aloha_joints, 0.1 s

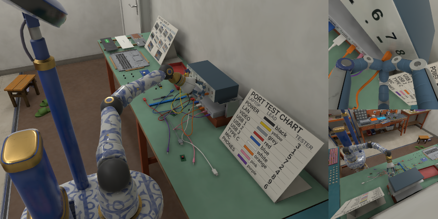R joints -85 83 -96 68 61 52 90, 612 430 977, 78 -11 -62, 21 -88 42, 0, tips 0 -8 133, 4 3 132, -8 6 134. Torso joints 479. Base. Camera 28 -630 1722, 27 78 -57, 94 -34 -3
[-1.492, 1.449, -1.677, 1.183, 1.059, 0.912, 1.564, 0.00, 0.000, -0.008, 0.133, 0.004, 0.003, 0.132, -0.008, 0.006, 0.134, 0.479, 0.000, 0.000, 0.000]

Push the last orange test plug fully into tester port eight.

[-1.496, 1.449, -1.676, 1.189, 1.059, 0.909, 1.562, 0.13, 0.000, 0.012, 0.116, -0.019, -0.010, 0.107, 0.017, -0.010, 0.106, 0.479, 0.000, 0.000, 0.000]
